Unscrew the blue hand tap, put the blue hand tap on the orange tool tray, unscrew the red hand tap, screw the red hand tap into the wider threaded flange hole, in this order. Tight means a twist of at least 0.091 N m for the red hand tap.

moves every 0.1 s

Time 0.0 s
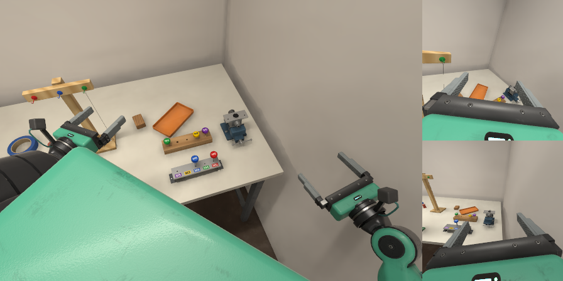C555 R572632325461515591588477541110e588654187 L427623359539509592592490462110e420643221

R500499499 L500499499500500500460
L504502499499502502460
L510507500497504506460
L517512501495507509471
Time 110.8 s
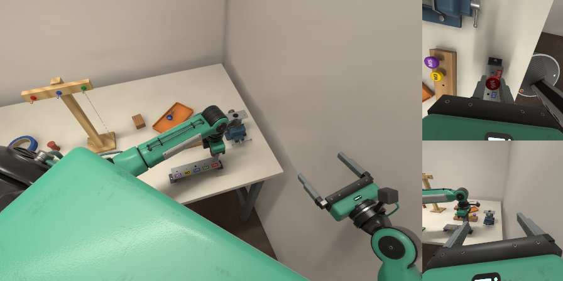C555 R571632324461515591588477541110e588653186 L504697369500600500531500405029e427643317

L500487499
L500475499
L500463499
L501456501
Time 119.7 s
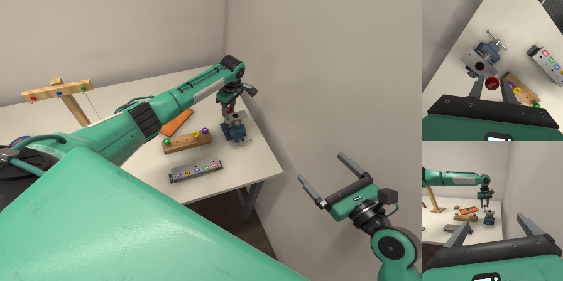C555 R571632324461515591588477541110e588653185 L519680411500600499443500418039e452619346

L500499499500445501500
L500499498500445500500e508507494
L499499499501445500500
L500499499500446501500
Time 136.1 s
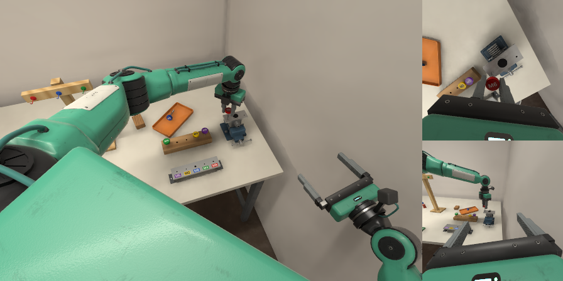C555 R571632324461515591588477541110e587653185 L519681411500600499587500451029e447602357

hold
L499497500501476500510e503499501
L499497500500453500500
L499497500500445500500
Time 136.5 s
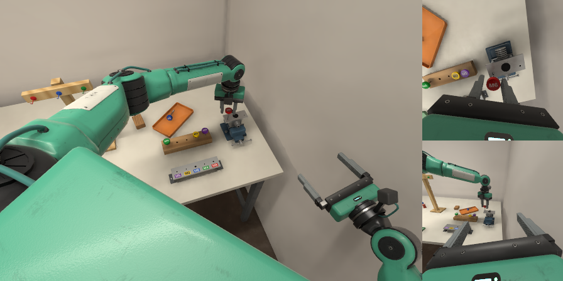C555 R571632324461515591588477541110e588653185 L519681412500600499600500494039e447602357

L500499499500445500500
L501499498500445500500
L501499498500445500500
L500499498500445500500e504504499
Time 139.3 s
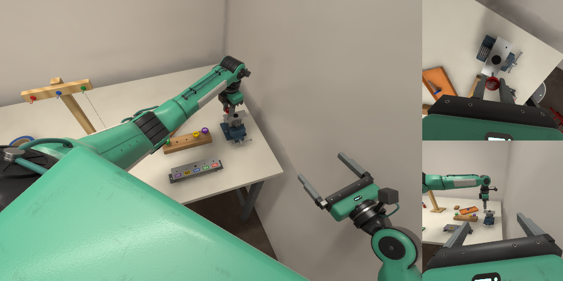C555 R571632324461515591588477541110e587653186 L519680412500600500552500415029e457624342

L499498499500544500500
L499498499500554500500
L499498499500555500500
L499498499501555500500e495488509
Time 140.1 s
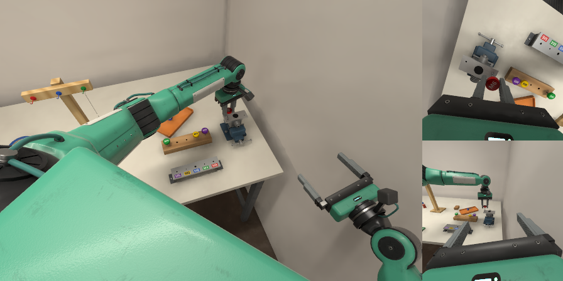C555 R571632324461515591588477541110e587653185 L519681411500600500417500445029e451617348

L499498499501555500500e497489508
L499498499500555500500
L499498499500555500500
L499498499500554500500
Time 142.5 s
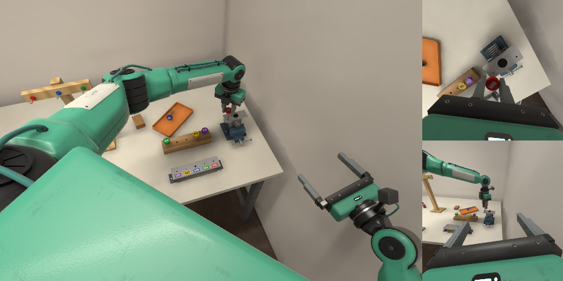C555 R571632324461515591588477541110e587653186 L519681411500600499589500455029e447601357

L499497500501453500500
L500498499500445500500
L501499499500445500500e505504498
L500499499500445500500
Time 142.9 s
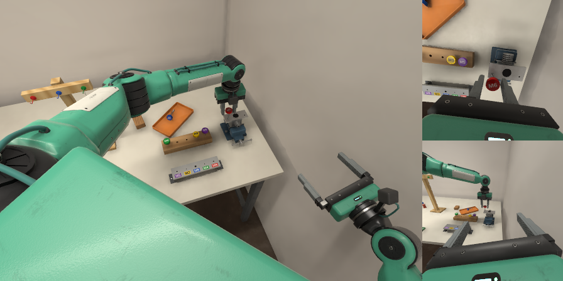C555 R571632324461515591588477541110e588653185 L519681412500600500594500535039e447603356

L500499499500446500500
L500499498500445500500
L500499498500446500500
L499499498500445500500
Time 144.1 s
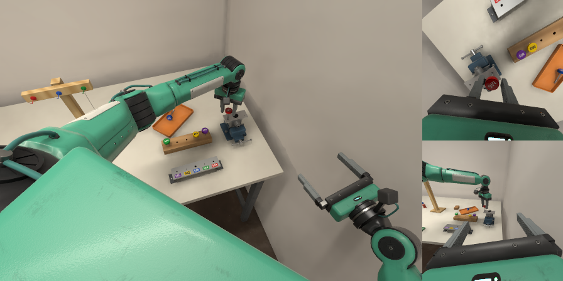C555 R571632324461515591588477541110e587653185 L519681412500600500408500538039e449613351

L500499499500445500500
L500499499500445500500
L500499498500446500500
L499499498500445500500
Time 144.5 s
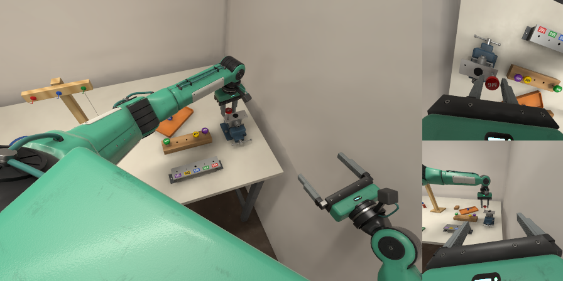C555 R571632324461515591588477541110e587653185 L519681411500600500410500457039e451616348

L500499499500445500500e507506496
L500500499500445500500
L500499499500445501500
L500499498500446500500
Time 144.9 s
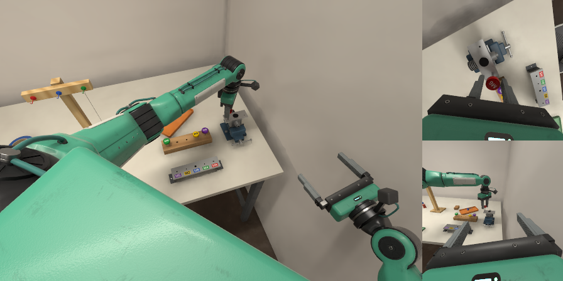C555 R571632324461515591588477541110e588653185 L519681412500600500482500402039e453620346

L500499498500446500500
L499499499500446500500e509506495
L500499499500449501496
L499499499500469501500
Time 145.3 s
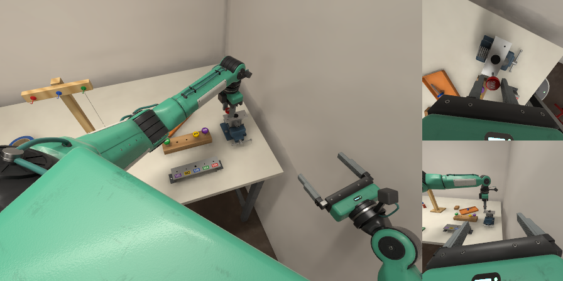C555 R571632324461515591588477541110e588653186 L519681412500600499555500416035e457623343

L500499498500494500484
L500499499501522500500
L499499499501544500500
L499499499500554499500e493489510
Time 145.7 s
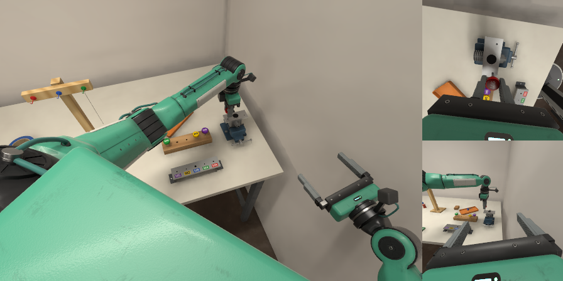C555 R571632324461515591588477541110e588653185 L519681412500600500517500401029e456623343

L499498499500555500500
L499498499500555500500
L499498499500555500500
L500498499500555500500
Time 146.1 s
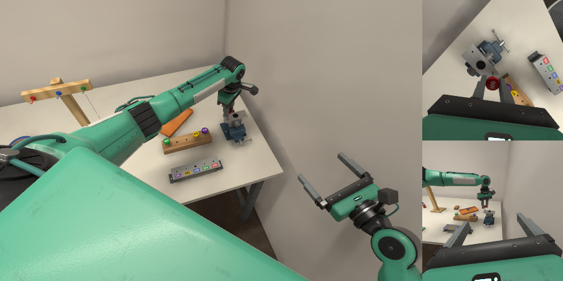C555 R571632324461515591588477541110e587653185 L519681411500600500446500416029e452619347

L499498499500554500500e497489508
L499498499500555499500
L499498499500555500500
L499498499501554500500
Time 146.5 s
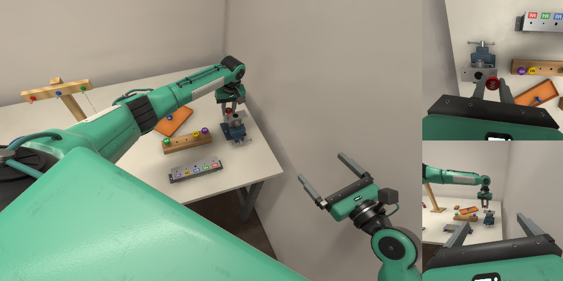C555 R571632324461515591588477541110e587653185 L519681411500600500400500493029e450615349

L499498499501554500500
L499498499500555500500e499489506
L499498499500555500500
L499498499500555500500
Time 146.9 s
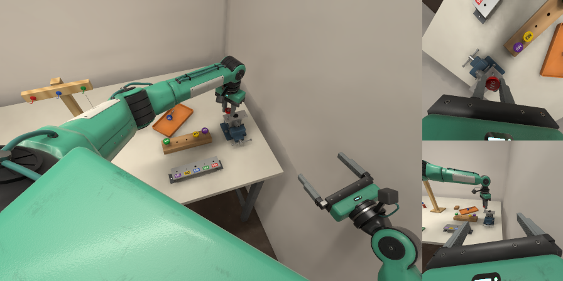C555 R571632324461515591588477541110e587653185 L519681411500600500428500569029e449611352

L498498499500555500500
L498497499501554500500
L498497499501554500500e500490506
L498497500500554500500
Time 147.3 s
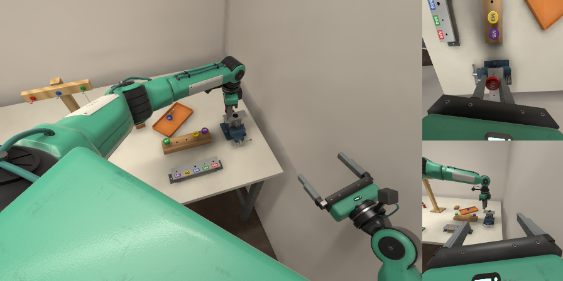C555 R571632324461515591588477541110e587654185 L519681411500600500503500600029e447608353

L498497500500555500500
L498497500501555500500
L498497500501554500500
L498497500501554500500
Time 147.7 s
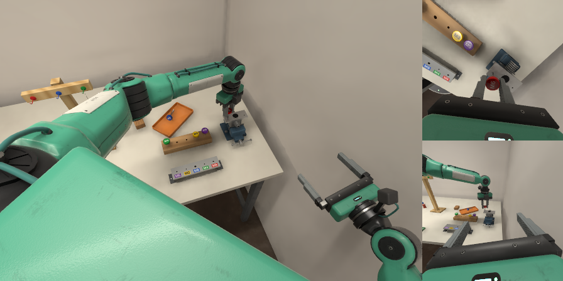C555 R571632324461515591588477541110e587653185 L519681411500600499576501565029e447606355

L499497501501554500500e502491504
L499497501501555500500
L499497501501555500500
L499497501501555500500
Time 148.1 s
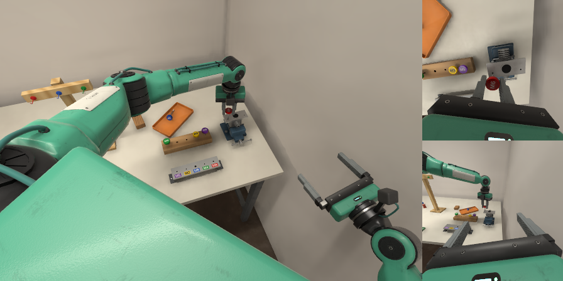C555 R571632324461515591588477541110e587653185 L519681411499600499599500487029e447603356

L499497501501550499500
L499497501501531499500
hold
L499497501500501500500
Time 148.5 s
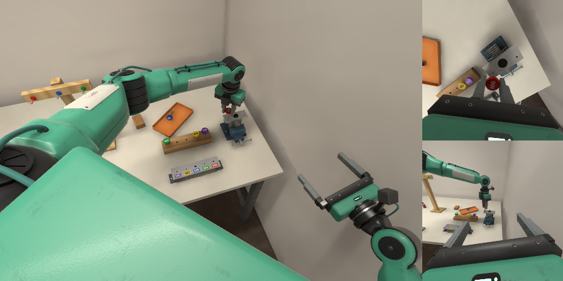C555 R571632324461515591588477541110e587653186 L519682411500600500587500451029e447602357

L499497501500500500500
hold
hold
L499497501500476500510e503499500
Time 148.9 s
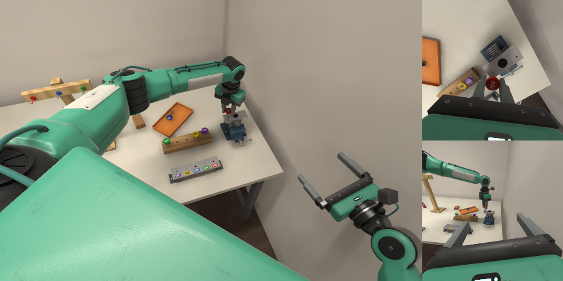C555 R571632324461515591588477541110e587653186 L519682411500600499589500454029e447602357

L499497501500453500500
L500497500500444500500
L501499498500444500500
L500499498500446500500
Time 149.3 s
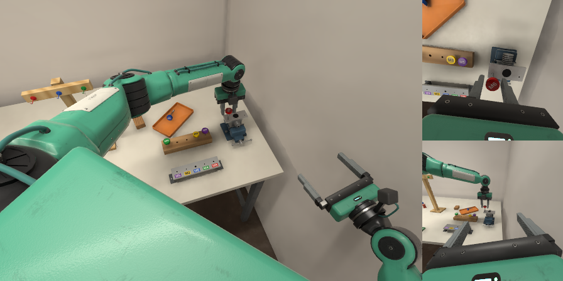C555 R571632324461515591588477541110e588653185 L519681412500600499597500526039e447604356

L500499498500446501500e504504498
L500499499500444501500
L500499499500445500500
L499499498500445500500
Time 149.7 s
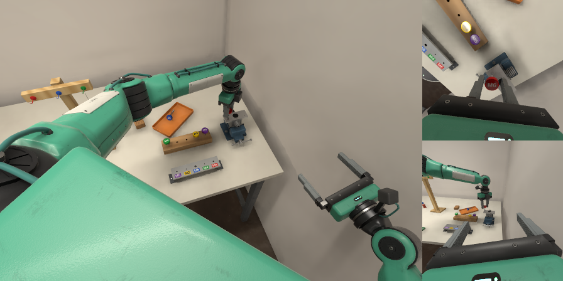C555 R571632324461515591588477541110e587653185 L519681411500600500537500593039e447606355

L499499498500446500500
L499499499500446500500
L500499499500445500500e505505497
L500499499500445500500
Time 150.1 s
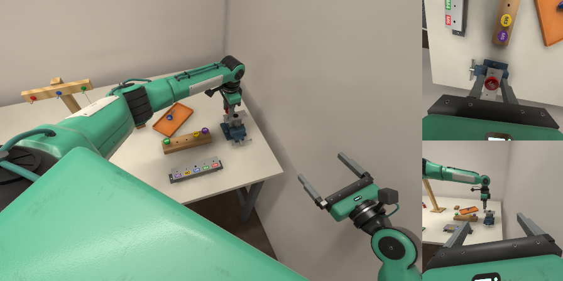C555 R571632324461515591588477541110e588654185 L519681412500600500456500590039e448609353

L500499498500445500500
L500500498499445500500
L500499499500446500500e507505497
L499499499500445501500
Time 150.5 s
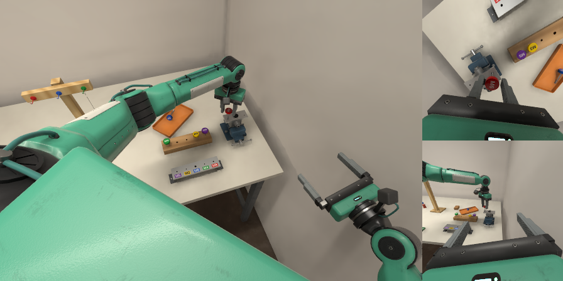C555 R571632324461515591588477541110e587653185 L519681412500600500408500538039e449612351

L499499499500445500500
L500499498500445500500
L500499498500445500500
L500499498500445500500e506506496
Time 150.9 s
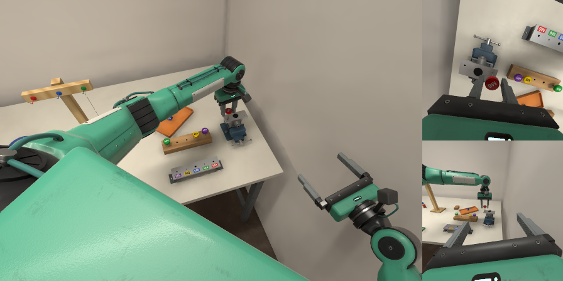C555 R571632324461515591588477541110e587653185 L519681411500600500415500447039e451616348

L500499499500445500500
L500499499500446500500
L500500498500445500500
L499499499500445500500
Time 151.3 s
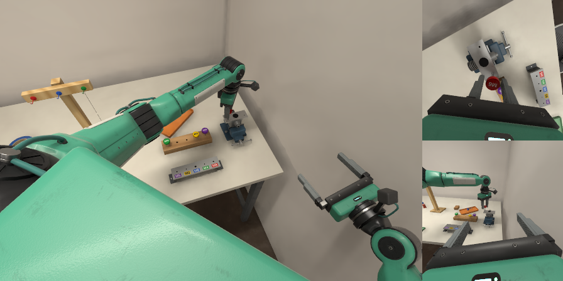C555 R571632324461515591588477541110e587653185 L519681412500600500482500402039e453620346

L500499498500445501500e509507495
L500499499500446501500
L500499499500449500496
L499499498500468500500
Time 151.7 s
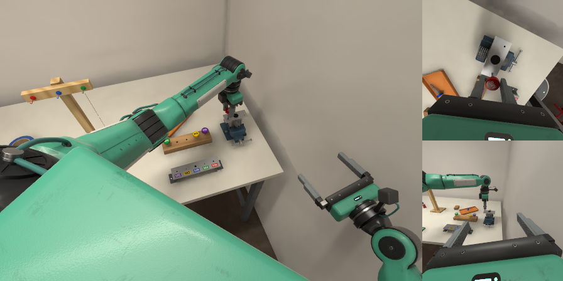C555 R571632324461515591588477541110e587653185 L519681411500600499555499417035e456623343

L499499499500495500488
L500498499501523500500
L500498500501544500500e495490508
L500498500500553500500
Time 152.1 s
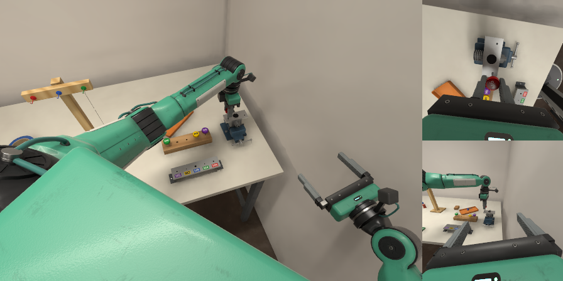C555 R571632324461515591588477541110e588654186 L519681411500600500517500401029e455622344

L500498499500555500500
L500498499500556499500
L500498499500556499500e495489508
L500498499500554500500
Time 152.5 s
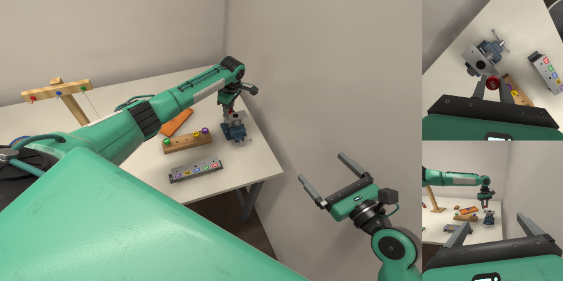C555 R571632324461515591588477541110e588653185 L519681411500600500446500416029e452618347

L500498499500554500500
L500498498501555499500
L500498498501555500500
L499498498500555500500e498489507
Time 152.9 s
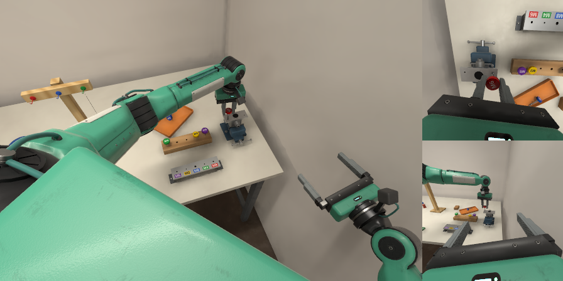C555 R571632324461515591588477541110e587653185 L519681411500600500400500493029e450615349

L499498498500555500500
L499498498500555500500
L499498498500554500500
L498497498500554500500
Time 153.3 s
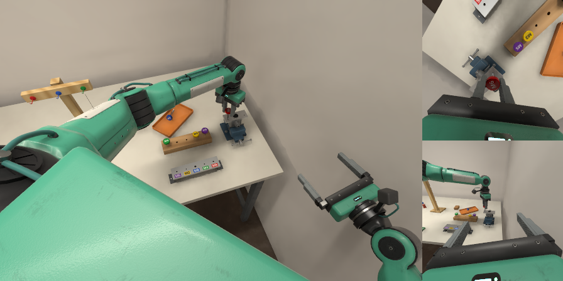C555 R571632324461515591588477541110e587653185 L519681411500600500421500562029e449611351

L498497499500554500500e500490506
L498497499500554500500
L498497499501555500500
L498497499501555500500
